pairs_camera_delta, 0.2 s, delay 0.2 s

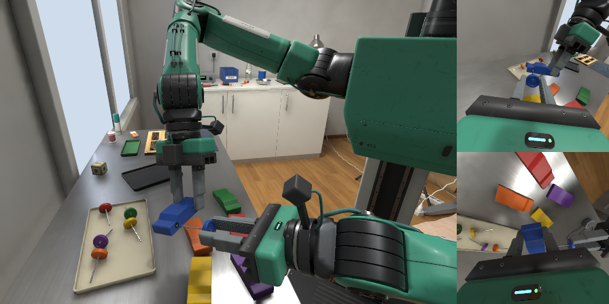R -76 96 501, 6 100 5, 86 -2 -51, 40. L -22 122 402, -87 2 50, 46 -36 81, 29. Camera 1238, 2 -91 -41

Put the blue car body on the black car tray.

R: position x=+0 y=+0 z=+0 grip=-10 | L: position x=-7 y=+1 z=+4 rotation rx=-0.2 ry=-0.2 rz=-0.1 grip=-29
